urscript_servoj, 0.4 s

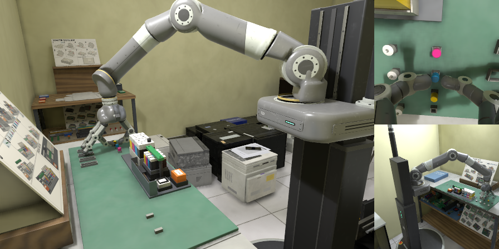R joints 33 59 -5 67 -14 64 -63, 615 -404 28, -3 -1 -100, 99 14 -3, 14, tips 0 -20 158, 30 124 157, 0 17 160, -30 124 157. Torso joints 777. Camera 650 628 394, -31 -91 -28, -94 33 -3
servoj([0.5698, 1.0365, -0.0889, 1.1715, -0.2431, 1.1252, -1.0944])
rq_move(231)
set_thumb([0.000, -0.020, 0.158])
set_index([0.030, 0.124, 0.157])
set_middle([0.000, 0.017, 0.160])
set_ring([-0.030, 0.124, 0.157])
set_torso([0.777])

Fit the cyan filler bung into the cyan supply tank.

rq_move(253)
set_thumb([0.000, -0.015, 0.158])
set_index([0.030, 0.124, 0.158])
set_middle([0.000, 0.009, 0.160])
